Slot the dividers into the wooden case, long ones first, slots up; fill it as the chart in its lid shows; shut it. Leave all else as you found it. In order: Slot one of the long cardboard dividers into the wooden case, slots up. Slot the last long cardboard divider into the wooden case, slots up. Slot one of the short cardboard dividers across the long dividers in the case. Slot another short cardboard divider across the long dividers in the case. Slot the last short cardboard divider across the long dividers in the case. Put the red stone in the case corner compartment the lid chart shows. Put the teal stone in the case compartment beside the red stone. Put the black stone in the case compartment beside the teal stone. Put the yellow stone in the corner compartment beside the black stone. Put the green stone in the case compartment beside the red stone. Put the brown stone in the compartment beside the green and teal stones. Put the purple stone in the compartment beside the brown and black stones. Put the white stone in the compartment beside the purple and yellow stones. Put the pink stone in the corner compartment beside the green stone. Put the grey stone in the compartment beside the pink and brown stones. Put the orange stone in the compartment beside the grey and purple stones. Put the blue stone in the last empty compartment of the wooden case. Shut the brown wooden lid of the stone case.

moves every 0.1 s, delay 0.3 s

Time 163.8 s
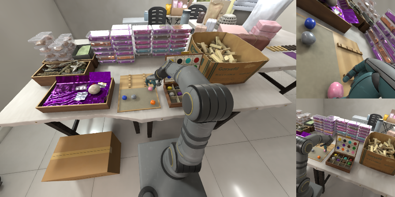C551 R504619373500600500420500560021t513516604i513563605m505537562e535546287

Rt501505499i501495499m500500498
Rt501507498i501493498m500500497
hold
R500499500t500505499i500495499m500500497
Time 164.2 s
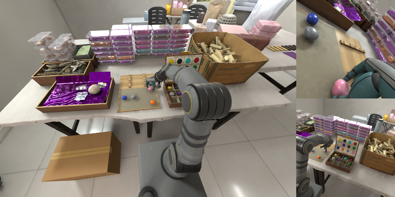C551 R504623373500600500420500560018t513518605i513561606m505537562e535547288

R500492500t500504500i500496500
R501483500m500500497
R504466499
R511455497
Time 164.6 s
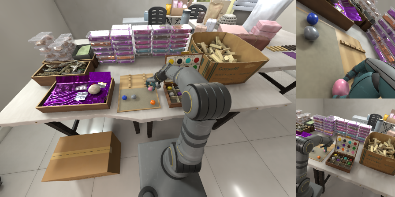C551 R504623373500600500420500560017t513519604i513561605m505537559e535547288

R529458493
R547469488
R562483484
R568493482t500506499i500494499
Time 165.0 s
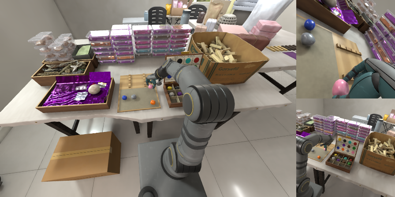C551 R505615373500600500420500560017t513519605i513561606m505537556e535546285

R571498481t501507498i501493498
R572500481t501508498i501492498m500500499
R572500481i501492498m500500498
R572500481t500508499m500500498
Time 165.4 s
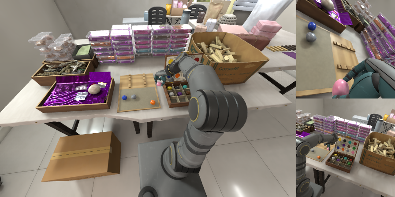C551 R521607369500600500420500560017t513519605i513561606m505537556e537544280

R572500481m500501498
R572501481
R572501481
R571501481499501500500
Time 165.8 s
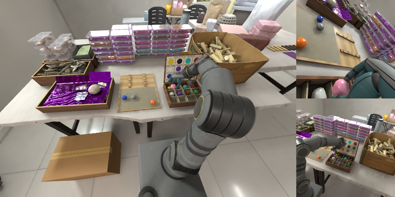C551 R540607364500600500420500560017t513519604i513560605m505537555e539544278

R570502482
R565505483
R551510487
R534513491
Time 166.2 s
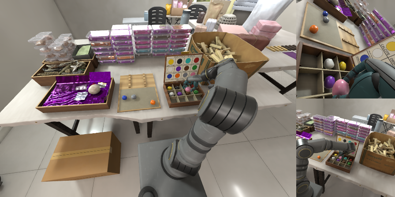C551 R565607358500600500420500560017t513519605i513560605m505538553e544545282

R518511495
R507507498
hold
hold
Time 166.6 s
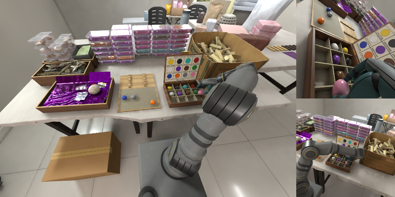C551 R582610353499600500421500561017t513519605i513560605m505538553e549548287

hold
hold
hold
hold
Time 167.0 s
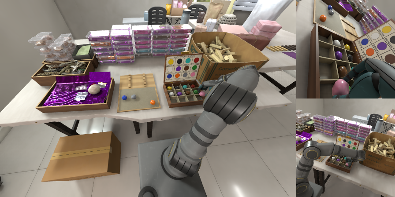C551 R584612352500600500421500561017t513519605i513560605m505538553e550548288

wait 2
R499507500
R499514500
R499523500
R500528500
R500526500
R500522500t500507499i501494499m500500499
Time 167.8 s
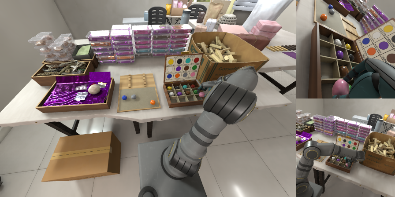C551 R584614352500600500421500561017t513519605i513560605m505538553e550549288

R500514500t500502500i500498500m500500499
R500508500501500500500t500499500i500501500m500500501
Rt500499500i500501500m500500501
Rt500499500i500501500
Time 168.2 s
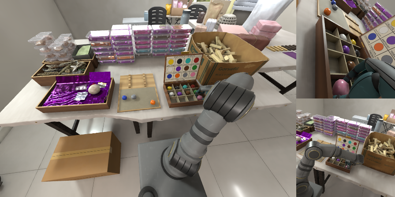C551 R584622352500600500421500561018t513519605i513560605m505538553e551549290

hold
Ri500502500
hold
hold
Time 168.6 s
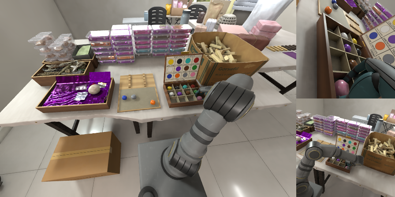C551 R584623352499600500421499561020t513517605i513561605m505538554e552550290

R499493501
R498483500t501499499i501504500
R494466501t501496499i501506500
R487454500t500497500
R470459501t500497500i500501500m500499503
R450471501t499499500m500500505
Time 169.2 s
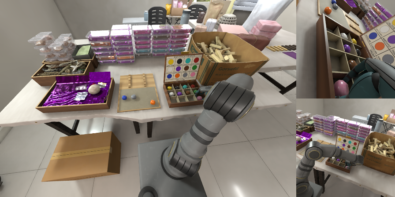C552 R585626351499600500421499561021t513517605i513562605m505538554e552553289

R434486502499500500500m500500505
R427495502m500500505
R424499502m500499504
R424500502
